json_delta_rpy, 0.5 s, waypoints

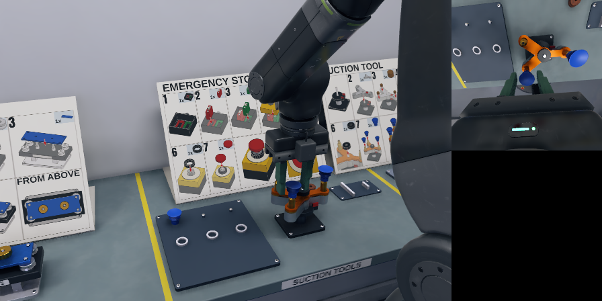R 409 -133 131, 0 0 -100, -40 -92 0, 42. Base. Camera 8 401 548, 67 -59 -46, -67 -75 -1

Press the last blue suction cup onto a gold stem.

{"arm": {"position": {"x": 5.3, "y": 5.3, "z": 21.8}, "rotation": {"roll": 0.0, "pitch": 0.0, "yaw": -0.1}, "grip": 0.45}, "base": {"forward": -0.1, "left": 0.0, "turn_left": 0.0}}
